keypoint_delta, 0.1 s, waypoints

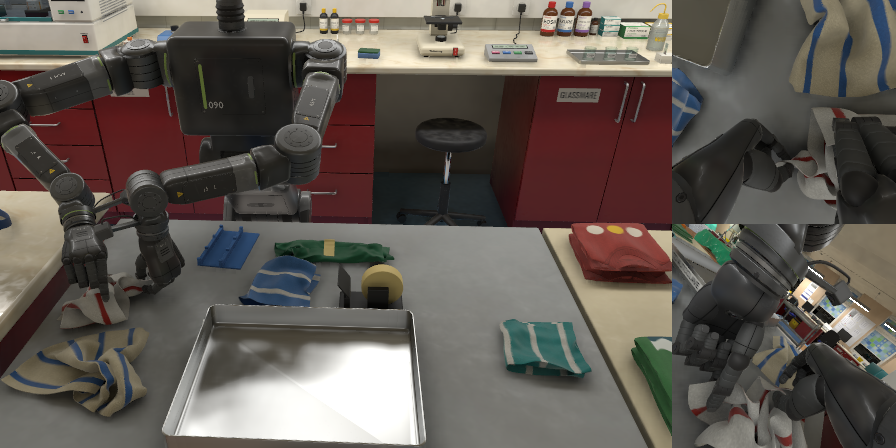R -447 669 876, 17 91 -36, 39 -40 -83, 4, tips 15 33 123, 16 61 125, 6 44 74, -10 40 66, -22 39 59. L -396 698 946, -53 77 36, -64 -64 43, 0, tips 16 -40 123, 17 -54 124, 7 -45 63, -10 -43 56, -22 -42 51. Base. Camera 1520, 0 51 86, 100 0 0

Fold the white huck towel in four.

R502500501501498495498502502t500504500i501497500m500500499r500500499l501500499 L500500500499500499499500499t501492497i501507498m500500500r500500499l501501501 B499501500
